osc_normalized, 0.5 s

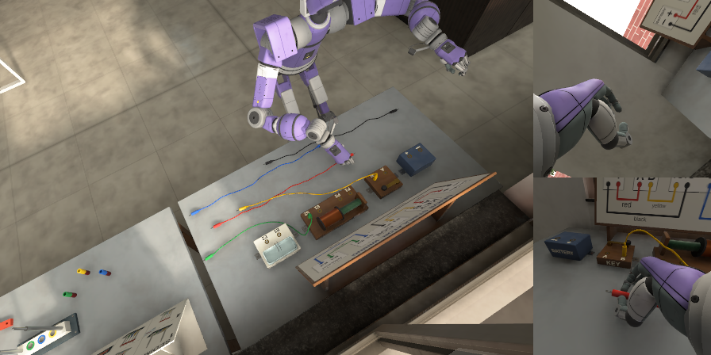R 558 -105 26, 2 52 -86, 100 -4 0, 1, tips 18 34 106, 19 57 107, 7 43 70, -10 40 62. L 553 370 245, 50 40 -77, -87 16 -47, 14, tips 17 -27 107, 18 -67 108, 6 -44 74, -10 -40 66. Base. Camera 1036 -616 1158, -45 12 -88, 46 88 -12

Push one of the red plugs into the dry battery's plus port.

[0.000, 0.000, 0.044, 0.000, 0.000, 0.000, 0.99, 0.006, 0.012, -0.008, 0.003, -0.014, -0.004, 0.000, 0.000, -0.017, 0.000, 0.007, -0.018, 0.000, 0.000, 0.000, 0.000, 0.000, 0.000, 0.72, 0.000, 0.000, 0.000, 0.000, 0.000, 0.000, 0.000, 0.000, 0.000, 0.000, 0.000, 0.000, 0.000, 0.000, 0.000]
